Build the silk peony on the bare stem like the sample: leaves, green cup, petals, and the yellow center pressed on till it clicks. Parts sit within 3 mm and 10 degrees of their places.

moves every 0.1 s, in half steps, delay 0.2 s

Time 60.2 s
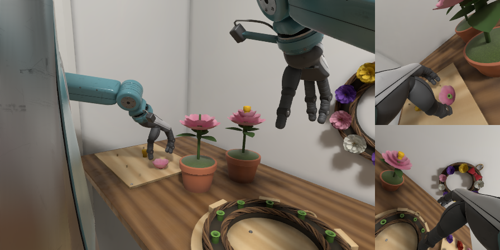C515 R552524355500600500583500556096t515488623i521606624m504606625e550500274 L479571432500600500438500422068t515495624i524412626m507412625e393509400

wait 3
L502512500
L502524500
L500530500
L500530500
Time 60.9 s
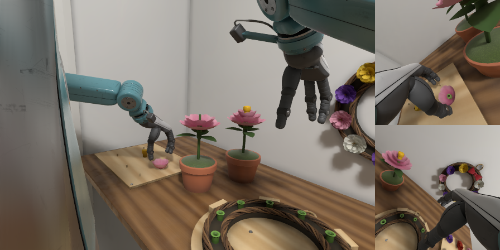C515 R552524355500600500583500556096t515488623i521606624m504606625e550500274 L479571432500600500438500421068t515495624i524412626m507412625e393509399

L500528500
L500524500
L500514500
hold
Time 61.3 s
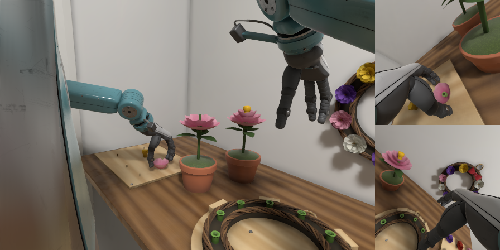C515 R552524355500600500583500556096t515488623i521606624m504606625e550500274 L479578432500600500438500422068t515495624i524412626m507412625e394513397

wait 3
Lt500494500i500505500m500506500
Lt500489500i500510500m500511500
Lt500497500i500501500m500501500
Lt500499500i500501500m500501500
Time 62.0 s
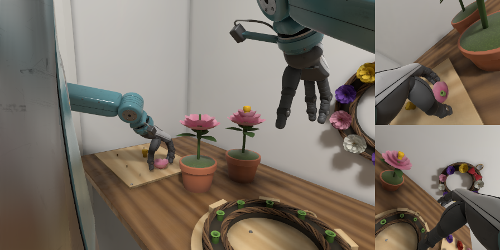C515 R552524355500600500583500556096t515488623i521606624m504606625e550500274 L479579432500600500438500421066t515494624i524413626m506412625e395514397

Lt500497500i500504500m500504500
Lt500496500i500505500m500505500
Li500505500m500505500
Li500501500m500501500
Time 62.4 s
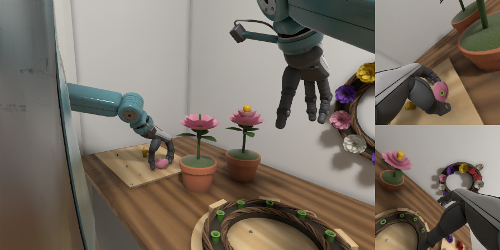C515 R552524355500600500583500556096t515488623i521606624m504606625e550500274 L479579432500600500438500421053t515487625i524419626m506420625e395514397

Lt500498500i500501500m500502500
Lt500499500i500501500m500501500
Lt500498500i500502500m500502500
Lt500499500i500501500m500499500
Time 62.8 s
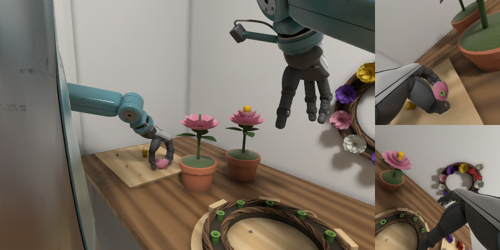C515 R552524355500600500583500556096t515488623i521606624m504606625e550500274 L479579432500600500438500421048t515485625i524422626m506422625e395514397

Lm500499500
hold
hold
L500492500
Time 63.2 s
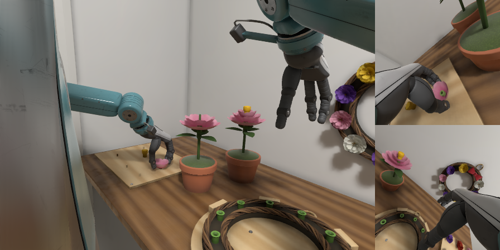C515 R552524355500600500583500556096t515488623i521606624m504606625e550500274 L479579432500600500438500421046t515484625i524423626m506422625e395514397

L500482500
L500470500
L500458500
L504432498500498500500e493464521
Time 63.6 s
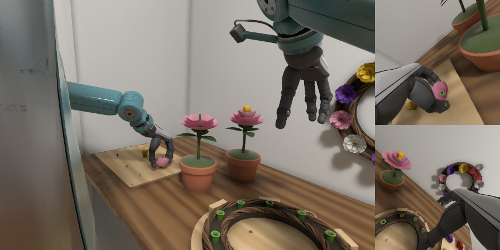C515 R552524355500600500583500556096t515488623i521606624m504606625e550500274 L479578432500600500438500422046t515484625i524423626m506422625e394513398

L506410496500494500500
L510394493500492500500
L511388491500492500500
L513386489500492500500
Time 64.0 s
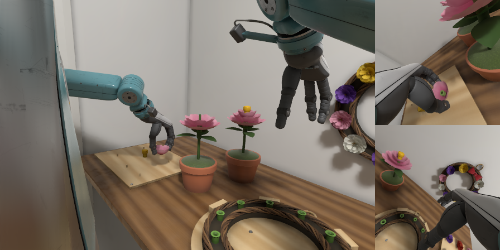C515 R552524355500600500583500556096t515488623i521606624m504606625e550500274 L480564431500600500440500420046t515484625i524423626m506422625e393506401

L517388485498492500500
L530394474498490500500
L545406463500488500500
L564428447500486502500
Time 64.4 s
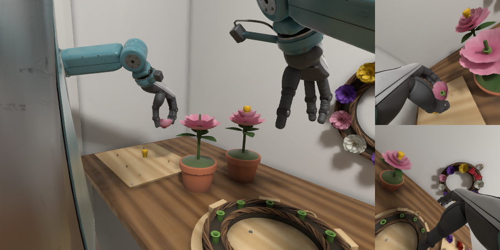C515 R552524355500600500583500556096t515488623i521606624m504606625e550500274 L483540429500600500445500417046t515484625i524423626m506422625e396501405

L576450438500486502500
L581474432500486500500
L578492434500488500500
L560500448500492500500
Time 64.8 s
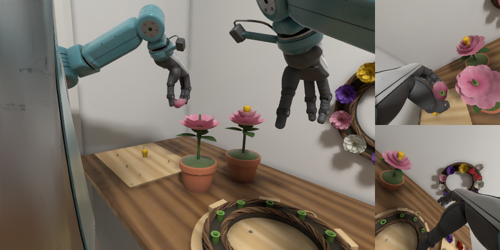C515 R552524355500600500583500556096t515488623i521606624m504606625e550500274 L495524419500600500453500412046t515484625i524423626m506422625e417506407

L542502465500494500500
L521502482
hold
hold
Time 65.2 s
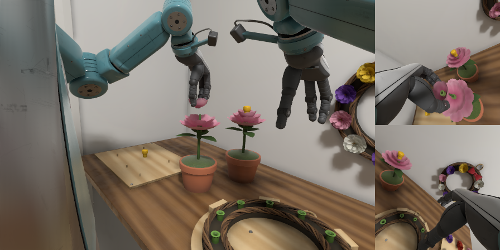C515 R552524355500600500583500556096t515488623i521606624m504606625e550500274 L509523407500600500459500409046t515484625i524423626m506422625e437510403

hold
hold
hold
hold
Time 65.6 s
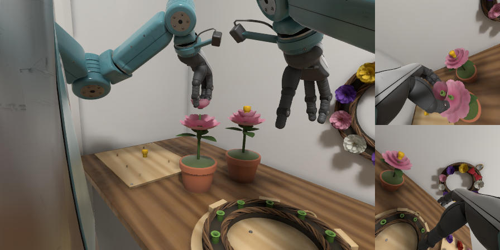C515 R552524355500600500583500556096t515488623i521606624m504606625e550500274 L509523407500600500459500409046t515484625i524423626m506422625e437510403

L500512502
L500522502e490502501
L500524502
L500518500
L500514500
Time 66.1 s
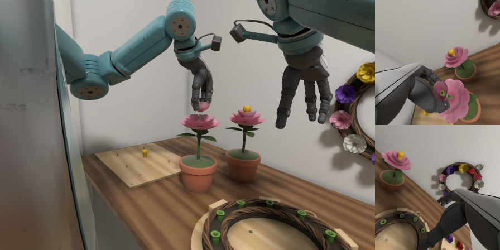C515 R552524355500600500583500556096t515488623i521606624m504606625e550500274 L509526407500600500459500409046t515484625i524423626m506422625e436510403

L500510500
L500506500
hold
hold
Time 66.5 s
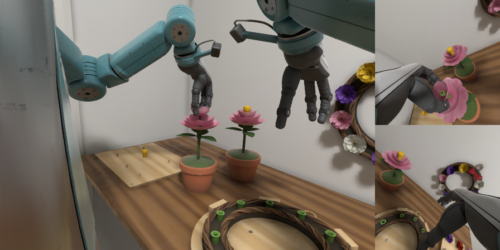C515 R552524355500600500583500556096t515488623i521606624m504606625e550500274 L509529407500600500459500409046t515484625i524423626m506422625e435511403

L500508500
L500516500
hold
L500504500
hold
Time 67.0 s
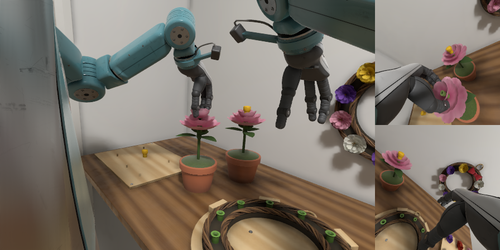C515 R552524355500600500583500556096t515488623i521606624m504606625e550500274 L509531407500600500459500409046t515484625i524423626m506422625e434512402

hold
Lt500505500i500494500m500495500
Lt500508500i500492500m500492500
Lm500493500
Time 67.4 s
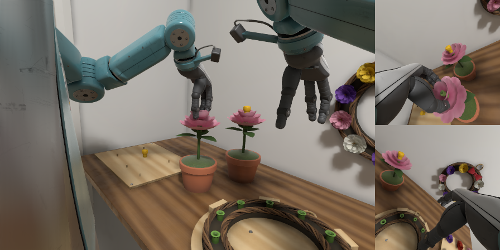C515 R552524355500600500583500556096t515488623i521606624m504606625e550500274 L509531407500600500459500409046t515484625i524423626m506422625e434512402

hold
Lt500504500i500497500
Lt500504500i500497500
Lt500505500i500496500
